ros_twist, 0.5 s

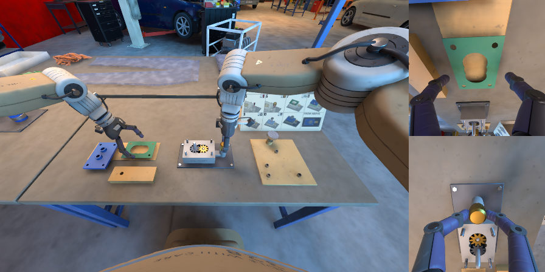R 451 -78 79, 0 0 -100, -100 6 0, 23, tips 0 -19 145, 0 21 146. L 473 299 45, 0 -35 -94, 100 0 0, 98, tips 0 58 146, 0 -57 147. Base. Head 0 48. Camera 108 2 517, 67 0 -75, 0 -100 0

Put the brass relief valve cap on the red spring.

right_twist: {linear: {x: -0.002, y: -0.002, z: -0.001}, angular: {x: 0.00, y: -0.01, z: -2.17}}
right_gripper: {position: 0.008}
right_thumb: {thumb_x: 0.000, thumb_y: 0.000, thumb_z: 0.000}
right_index: {index_x: 0.000, index_y: 0.000, index_z: 0.000}
left_twist: {linear: {x: 0.000, y: 0.000, z: 0.000}, angular: {x: 0.00, y: 0.00, z: 0.00}}
left_gripper: {position: 0.099}
left_thumb: {thumb_x: 0.000, thumb_y: 0.000, thumb_z: 0.000}
left_index: {index_x: 0.000, index_y: 0.000, index_z: 0.000}
cmd_vel: {linear: {x: 0.000, y: 0.000}, angular: {z: 0.000}}
head: {pan: 0.00, tilt: 0.00}
